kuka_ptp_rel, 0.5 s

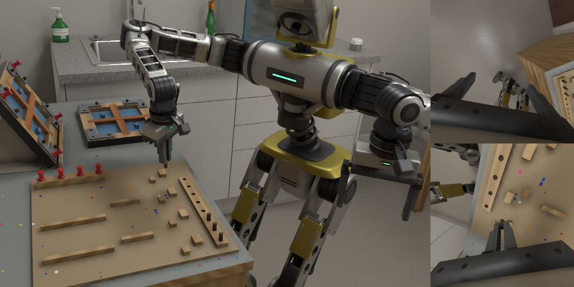R joints 104 45 -109 115 -80 84 -31, 367 -182 101, -12 -8 -99, 98 13 -13, 8. L joints 109 85 -91 120 -80 105 -119, 330 370 204, 0 0 -100, 42 -91 0, 110. Torso joints 369. Base. Camera 1069 597 671, -68 -58 -45, -67 74 6

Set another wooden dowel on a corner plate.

R: PTP_REL {A1 3.43, A2 25.47, A3 -3.30, A4 7.06, A5 -1.66, A6 4.68, A7 2.70}
R: GRIP(0.1)
L: PTP_REL {A1 0.05, A2 -0.05, A3 0.04, A4 -0.06, A5 0.05, A6 0.08, A7 0.01}
